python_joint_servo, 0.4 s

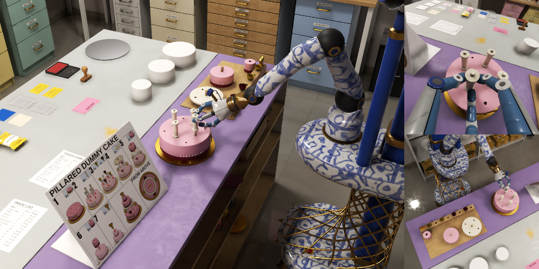R joints -69 27 -34 118 34 -17 103, 563 321 169, 81 25 -53, 8 -94 -32, 25, tips 0 -17 146, 11 11 147, -25 14 147. Torso joints 497. Base. Camera -163 1659 1245, 37 -71 -60, -88 -47 0
arm.servo_j([-1.210, 0.465, -0.593, 2.064, 0.601, -0.290, 1.792])
arm.gripper.move(0.025)
arm.move_thumb(0.000, -0.017, 0.146)
arm.move_index(0.011, 0.011, 0.147)
arm.move_middle(-0.025, 0.014, 0.147)
torso.move(0.497)
base.move(0.000, 0.000, 0.000)

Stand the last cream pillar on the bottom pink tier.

arm.servo_j([-1.150, 0.501, -0.520, 2.076, 0.557, -0.349, 1.843])
arm.gripper.move(0.010)
arm.move_thumb(0.000, -0.012, 0.144)
arm.move_index(0.006, 0.003, 0.144)
